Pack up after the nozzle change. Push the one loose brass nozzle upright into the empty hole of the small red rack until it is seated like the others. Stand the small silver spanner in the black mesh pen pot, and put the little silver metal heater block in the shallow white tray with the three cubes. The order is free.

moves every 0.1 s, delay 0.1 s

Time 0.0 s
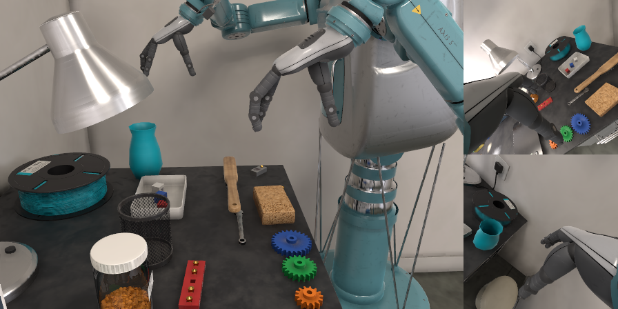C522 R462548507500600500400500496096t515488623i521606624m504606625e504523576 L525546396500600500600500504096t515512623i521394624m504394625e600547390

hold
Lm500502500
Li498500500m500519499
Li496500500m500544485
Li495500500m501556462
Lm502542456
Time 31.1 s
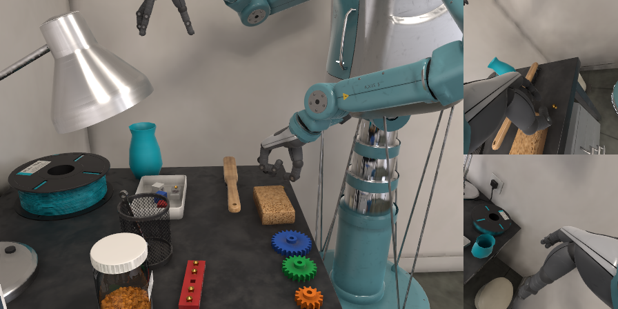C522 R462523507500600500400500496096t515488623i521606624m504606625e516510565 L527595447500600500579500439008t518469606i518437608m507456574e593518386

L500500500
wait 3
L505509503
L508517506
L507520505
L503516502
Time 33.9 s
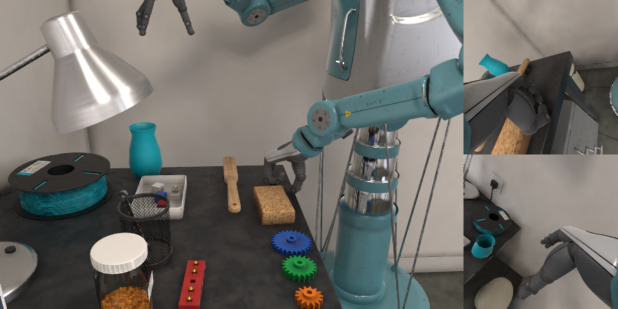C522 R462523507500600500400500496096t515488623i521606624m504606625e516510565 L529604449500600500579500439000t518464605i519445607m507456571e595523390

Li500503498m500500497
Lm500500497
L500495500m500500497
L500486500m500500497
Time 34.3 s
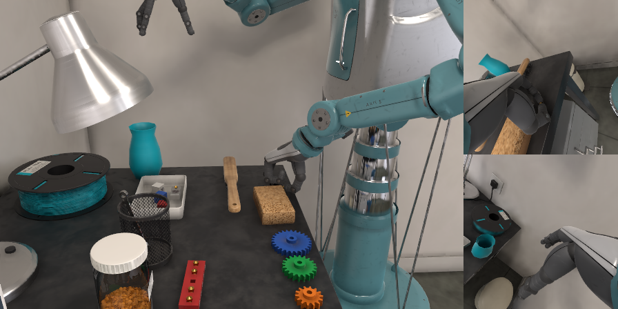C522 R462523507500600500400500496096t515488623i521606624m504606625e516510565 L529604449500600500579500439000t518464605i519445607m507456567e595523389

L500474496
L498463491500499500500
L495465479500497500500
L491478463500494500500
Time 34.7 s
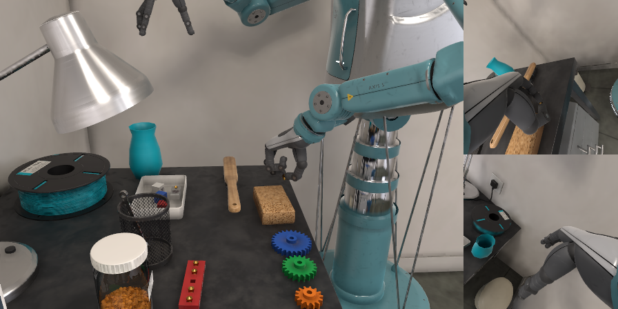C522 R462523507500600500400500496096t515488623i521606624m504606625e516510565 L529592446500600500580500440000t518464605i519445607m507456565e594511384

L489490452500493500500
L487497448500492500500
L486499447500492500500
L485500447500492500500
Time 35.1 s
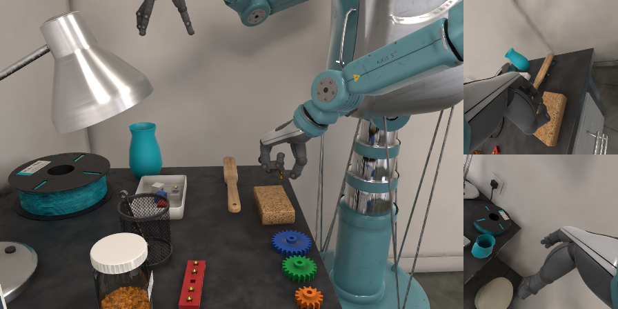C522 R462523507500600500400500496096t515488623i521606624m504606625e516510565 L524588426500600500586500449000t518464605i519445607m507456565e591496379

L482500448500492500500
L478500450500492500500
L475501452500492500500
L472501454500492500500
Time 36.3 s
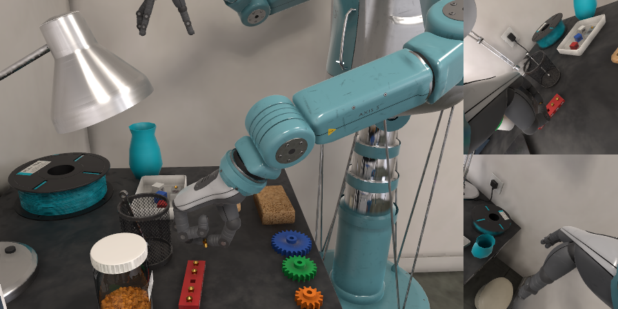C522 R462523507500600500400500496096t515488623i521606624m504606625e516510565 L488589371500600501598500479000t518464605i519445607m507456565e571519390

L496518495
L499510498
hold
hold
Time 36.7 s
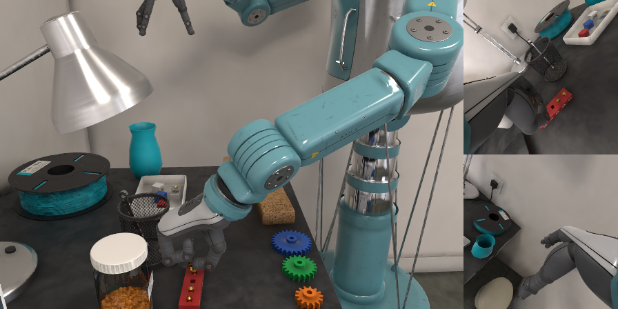C522 R462523507500600500400500496096t515488623i521606624m504606625e516510565 L485595369500600500598500481000t518464605i519445607m507456565e567521393

hold
hold
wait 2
L502508504
L503516507
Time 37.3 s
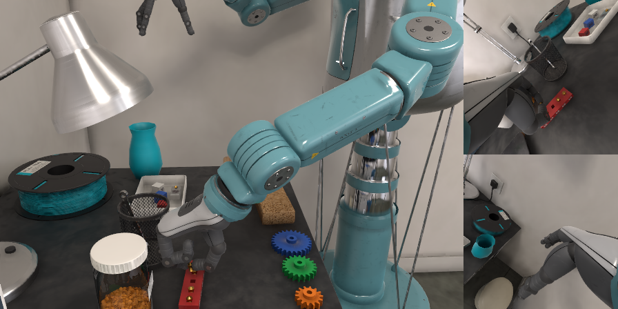C522 R462523507500600500400500496096t515488623i521606624m504606625e516510565 L486595369500600500598500481000t518464605i519445607m507456565e567522393

L502517506
L500512502
hold
L500501499
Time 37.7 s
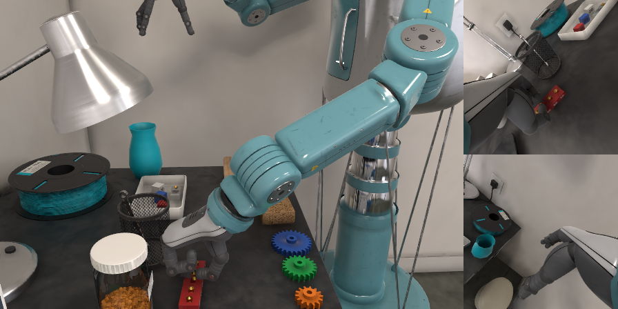C522 R462523507500600500400500496096t515488623i521606624m504606625e516510565 L486601371500600500598500481000t518464605i519445607m507456565e566524396

hold
L501500500
L501501501
L501500501
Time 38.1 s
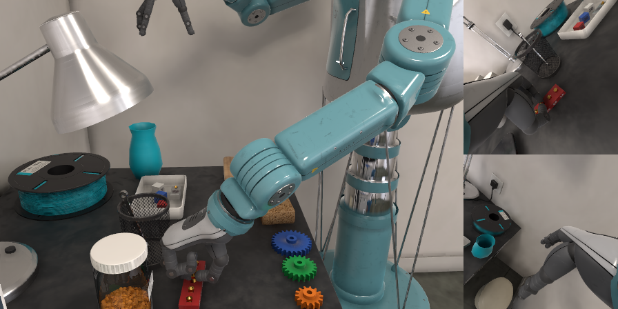C522 R462523507500600500400500496096t515488623i521606624m504606625e516510565 L487601371500600500598500481000t518464605i519445607m507456565e566524396

L499500502
hold
L498501501
L498500500
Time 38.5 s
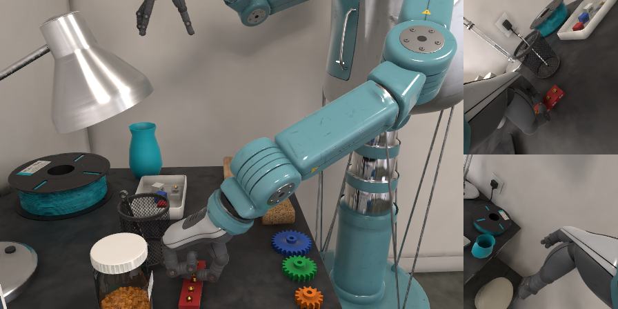C522 R462523507500600500400500496096t515488623i521606624m504606625e516510565 L486601371500600500598500481000t518464605i519445607m507456565e566525396

L499500499
L500500498
hold
L501500500
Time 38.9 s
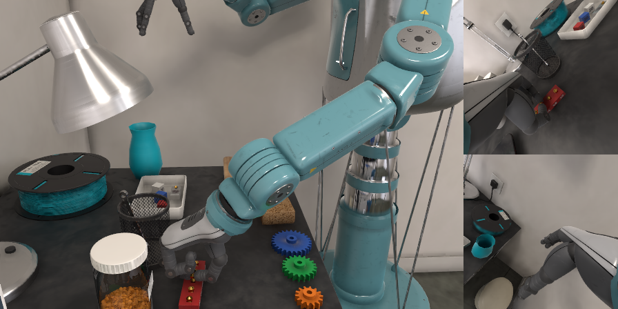C522 R462523507500600500400500496096t515488623i521606624m504606625e516510565 L486601371500600500598500481000t518464605i519445607m507456565e565525396

L501501500
hold
hold
hold
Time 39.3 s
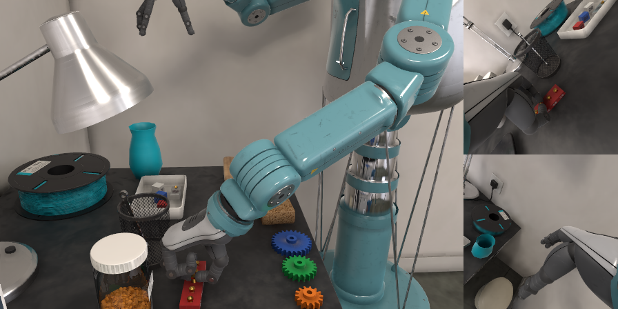C522 R462523507500600500400500496096t515488623i521606624m504606625e516510565 L486602371500600500598500481000t518464605i519445607m507456565e566525396

L500499500t499499500i500502500
Lt500499500i500501500
Lt500501500i500499500
Lt501502500i500498499
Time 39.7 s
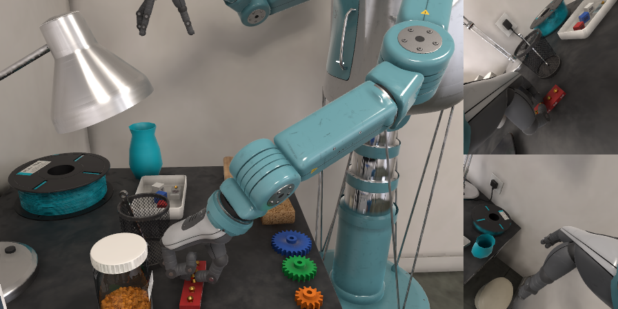C522 R462523507500600500400500496096t515488623i521606624m504606625e516510565 L486601371500600500598500481000t518464606i519445608m507456565e566525396

Lt501503500i500497499
Lt500504501
Lt499504500i499495500m500500501
Lt499501500i499495500m500501505
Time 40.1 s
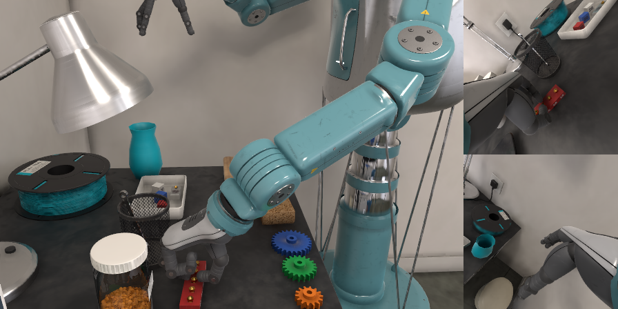C522 R462523507500600500400500496096t515488623i521606624m504606625e516510565 L486601371500600500598500481004t518468606i519442607m507456565e566525396

Li499496501m500500506
Lm500500506
Lt500501500m499500505
Lt500501500
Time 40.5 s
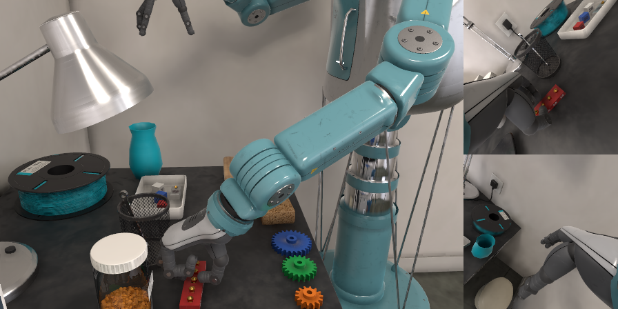C522 R462523507500600500400500496096t515488623i521606624m504606625e516510565 L486601371500600500598500481006t517468606i518437608m507456571e566525396

hold
Lm500500501
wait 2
L502496500
L505493499
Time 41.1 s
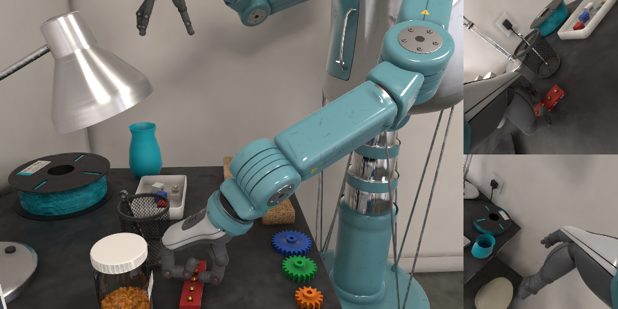C522 R462523507500600500400500496096t515488623i521606624m504606625e516510565 L486601371500600500598500481007t517469606i518437608m506457574e566524395

L509494498
L512498498
L509503499
L504505500
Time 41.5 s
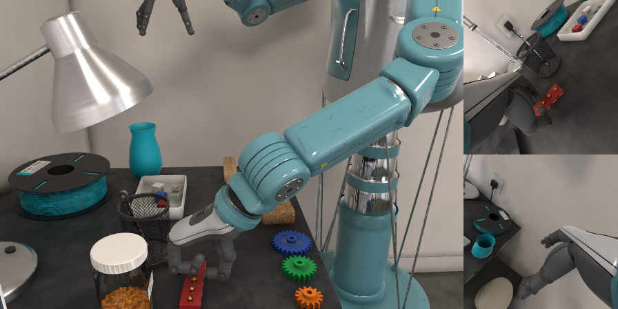C522 R462523507500600500400500496096t515488623i521606624m504606625e516510565 L490599370500600500598500481007t517469606i518437608m506457574e571523393

hold
hold
L501501500
hold
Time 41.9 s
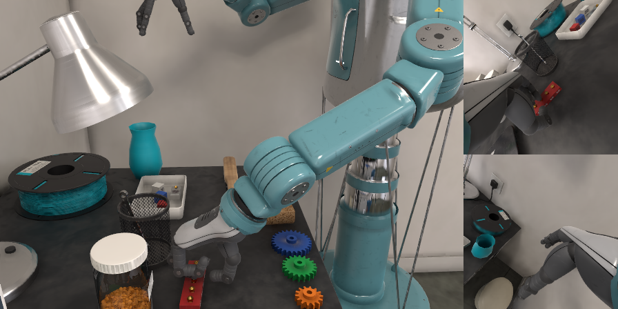C522 R462523507500600500400500496096t515488623i521606624m504606625e516510565 L491600370500600500598500481007t517469606i518437608m506457574e571524393

hold
L500488500
L501474499e513481485
L506462499
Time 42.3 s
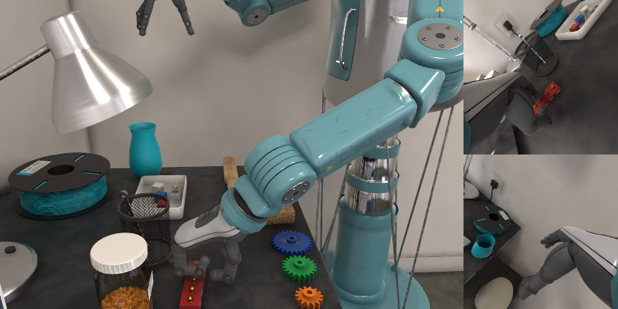C522 R462523507500600500400500496096t515488623i521606624m504606625e516510565 L491597370500600500598500481007t517469606i518437608m506457574e574520390

L514460501t500503501i500497500
L524463501t499508501i499492500
L532470501t499513501i499487500
L533475501t498511502i498487501
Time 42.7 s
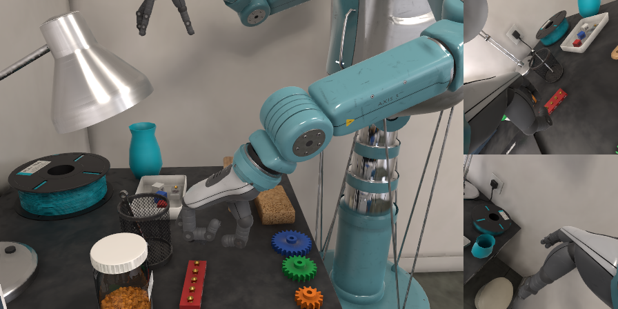C522 R462523507500600500400500496096t515488623i521606624m504606625e516510564 L498582370500600499598500481015t517474607i517432608m506457574e586504381

L529479502t499509501
L522484503t499505501
L516489502
L509494500
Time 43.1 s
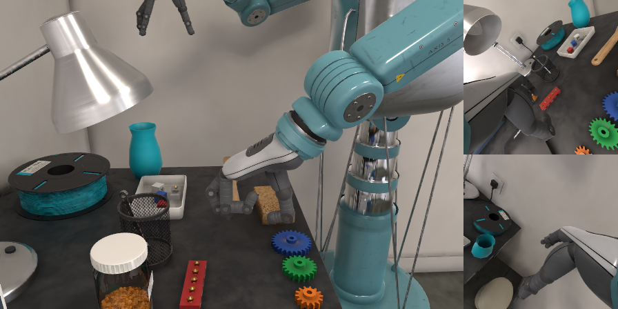C522 R462523507500600500400500496096t515488623i521606624m504606625e516510565 L509574371500600499598500481031t516485608i516421609m506457574e588482378

hold
hold
hold
hold
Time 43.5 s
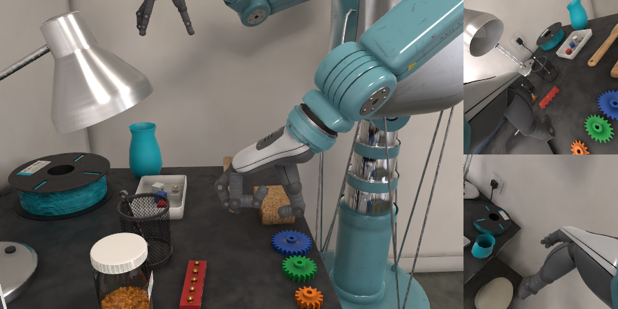C522 R462523507500600500400500496096t515488623i521606624m504606625e516510565 L511573371500600500598500481031t516485608i516421609m506457574e588481378

hold
hold
hold
hold
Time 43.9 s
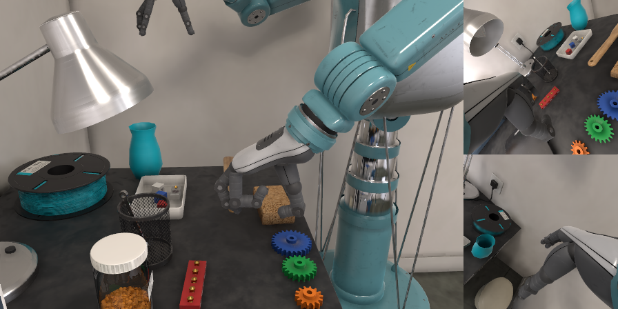C522 R462523507500600500400500496096t515488623i521606624m504606625e516510565 L511573371500600500598500481031t516485608i516421609m506457574e588481378

hold
hold
hold
hold
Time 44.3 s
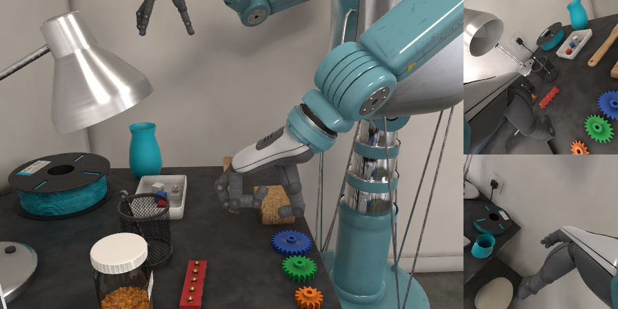C522 R462523507500600500400500496096t515488623i521606624m504606625e516510565 L511573371500600500598500481031t516485608i516421609m506457574e588481378

done
